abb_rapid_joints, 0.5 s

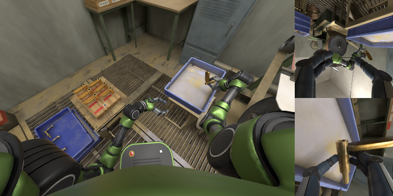R joints 45 31 84 13 -107 -57, 610 -568 651, 78 24 -58, 56 17 81, 21, tips 0 -20 145, 12 18 146, -12 18 146. L joints -31 -11 126 27 -46 -127, 391 -146 691, -5 -94 -35, 100 -5 -3, 51, tips 0 35 146, 12 -34 146, -12 -34 147. Torso joints 292. Base. Head -4 58. Camera 102 -7 1283, 53 -4 -85, -7 -100 0
T_ROB_R: MoveAbsJ [44.5,31.1,83.6,13.2,-107.3,-56.7], vmax, fine, tool0;
T_ROB_R: g_MoveTo 21.0;
T_ROB_R: Set_thumb [0.0,-19.8,144.8];
T_ROB_R: Set_index [11.5,18.3,146.3];
T_ROB_R: Set_middle [-11.5,18.3,146.2];
T_ROB_L: MoveAbsJ [-31.4,-10.6,126.0,26.9,-46.1,-127.2], vmax, fine, tool0;
T_ROB_L: g_MoveTo 51.3;
T_ROB_L: Set_thumb [0.0,34.7,145.7];
T_ROB_L: Set_index [11.5,-33.7,146.4];
T_ROB_L: Set_middle [-11.5,-33.7,147.2];
Set_torso [292.2];
Set_base [0.0,0.0,0.0];
Set_head [-4.0,58.0];

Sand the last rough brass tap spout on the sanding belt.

T_ROB_R: MoveAbsJ [44.6,31.1,83.7,13.3,-107.4,-56.7], vmax, fine, tool0;
T_ROB_R: g_MoveTo 6.0;
T_ROB_R: Set_thumb [0.0,-3.9,139.1];
T_ROB_R: Set_index [11.5,4.9,141.2];
T_ROB_R: Set_middle [-11.5,4.8,141.2];
T_ROB_L: g_MoveTo 51.4;
T_ROB_L: Set_thumb [0.0,34.6,145.6];
T_ROB_L: Set_index [11.5,-34.0,146.4];
T_ROB_L: Set_middle [-11.5,-33.8,147.1];
Set_base [0.2,-0.2,0.0];
Set_head [-4.1,58.0];
